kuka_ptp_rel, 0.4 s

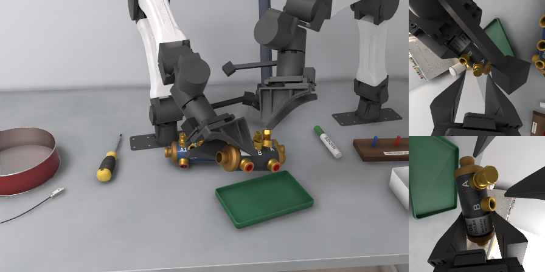R joints 9 -29 145 10 76 71, 359 -171 138, 74 36 -56, 42 39 82, 53. L joints 63 18 78 56 116 110, 308 -113 181, 58 -18 -80, -61 55 -57, 45. Camera 999 -387 636, -82 17 -55, 20 98 0

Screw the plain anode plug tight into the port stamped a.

R: GRIP(42.4)
L: PTP_REL {A1 -0.15, A2 1.29, A3 -1.35, A4 1.06, A5 -0.14, A6 -0.62}
L: GRIP(35.9)
